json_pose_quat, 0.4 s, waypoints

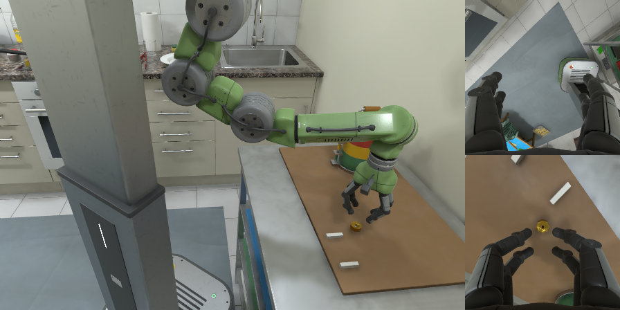R 226 -557 73, 1 1 -100, 7 100 1, 32, tips 18 -24 147, 18 24 146, -18 24 147, -18 -24 147. L 324 477 196, 0 0 -100, 0 -100 0, 126, tips 18 74 147, 18 -74 147, -18 -74 147, -18 74 147. Base. Camera -460 -579 629, 70 44 -56, 55 -83 3
{"right": {"position": [0.226, -0.557, 0.073], "rotation": [0.003, 0.037, 0.999, 0.003], "gripper": 0.032, "thumb": [0.018, -0.024, 0.147], "index": [0.018, 0.024, 0.146], "middle": [-0.018, 0.024, 0.147], "ring": [-0.018, -0.024, 0.147]}, "left": {"position": [0.324, 0.477, 0.196], "rotation": [0.001, -1.000, 0.000, 0.001], "gripper": 0.126, "thumb": [0.018, 0.074, 0.147], "index": [0.018, -0.074, 0.147], "middle": [-0.018, -0.074, 0.147], "ring": [-0.018, 0.074, 0.147]}, "base": [0.000, 0.000, 0.000]}

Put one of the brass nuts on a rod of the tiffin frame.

{"right": {"position": [0.231, -0.556, 0.027], "rotation": [0.001, 0.014, 1.000, -0.002], "thumb": [0.018, -0.023, 0.147], "index": [0.018, 0.024, 0.147], "middle": [-0.018, 0.023, 0.147]}}
